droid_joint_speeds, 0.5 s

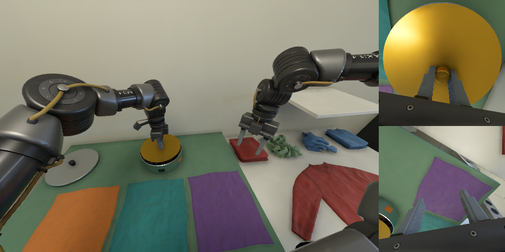R joints 137 51 -124 125 -72 34 36, 404 -323 1043, -10 14 -98, -82 -57 0, 61. L joints 108 -9 -120 60 -70 32 59, 602 5 941, -1 0 -100, 98 -19 -1, 23. Torso joints 687. Base. Head -14 37. Camera 134 -22 1397, 77 -20 -61, -25 -97 0

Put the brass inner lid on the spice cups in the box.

[0.00, 0.00, 0.00, 0.00, 0.00, 0.00, 0.00, 0.44, -0.02, 0.00, 0.00, 0.01, 0.02, -0.02, 0.02, 0.84, 0.000, 0.000, 0.000, 0.000, 0.00, 0.00]
